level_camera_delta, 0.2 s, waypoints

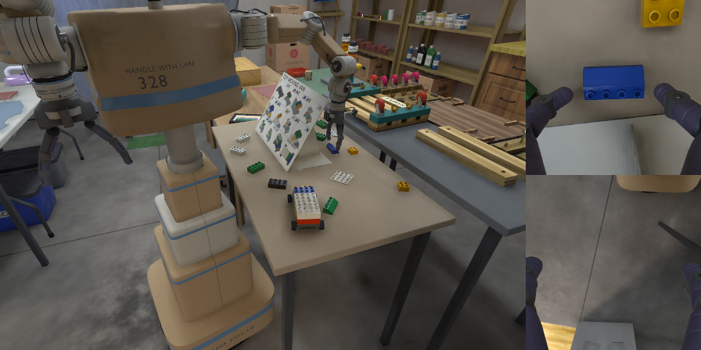R -357 297 503, 0 100 0, 86 0 50, 126, tips 0 -74 146, 0 74 147. L 279 564 1117, 0 100 0, 21 0 -98, 75, tips 0 46 146, 0 -46 146. Base. Camera 604, -2 54 84, 100 3 0

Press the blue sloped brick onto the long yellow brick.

R500500500500500500500i500500500 L500508500500500500501t500501500i500500500 B500500500
